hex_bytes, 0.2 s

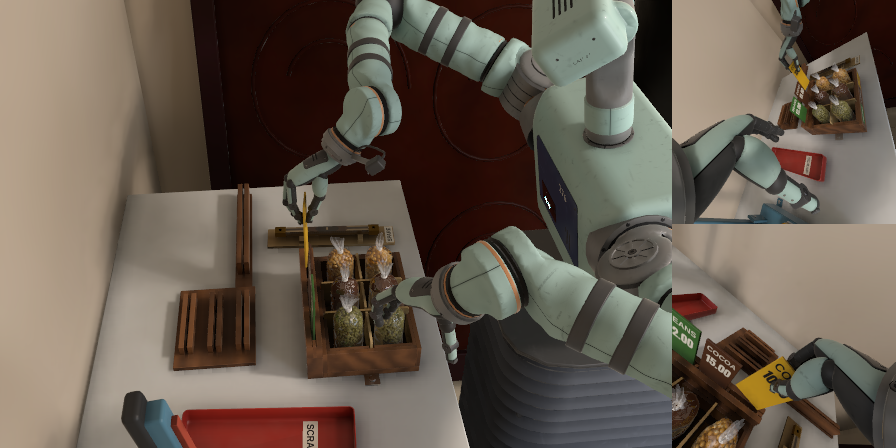R -49 748 892, -4 99 -15, -100 -6 -8, 0, tips 13 34 105, 18 46 105, 3 45 106. L 98 673 581, -1 100 0, 77 1 -64, 81, tips 13 10 103, 18 -89 104, 3 -89 106. Base. Camera 923, 0 65 76, 100 0 0

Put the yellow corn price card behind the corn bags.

8047F2828800800800FFF800800800800800800800800800800800800800800800000800800800800800800800800800800800800
